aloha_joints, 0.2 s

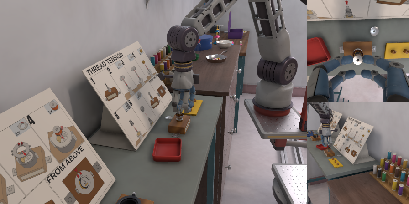R joints -39 21 101 0 59 144, 728 330 74, 0 0 -100, -26 -97 0, 18, tips 19 -17 131, 18 17 131, -18 14 130, -18 -14 130. Torso joints 276. Base. Camera 729 1150 484, 12 -90 -41, -99 -10 -7
[-0.675, 0.362, 1.762, 0.002, 1.022, 2.505, 0.15, 0.019, -0.017, 0.131, 0.018, 0.017, 0.131, -0.018, 0.014, 0.130, -0.018, -0.014, 0.130, 0.276, 0.000, 0.000, 0.000]

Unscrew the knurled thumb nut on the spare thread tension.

[-0.662, 0.352, 1.780, -0.001, 1.015, 2.012, 0.01, 0.019, -0.010, 0.126, 0.018, 0.005, 0.124, -0.018, 0.006, 0.125, -0.018, -0.005, 0.125, 0.276, 0.000, 0.000, 0.000]
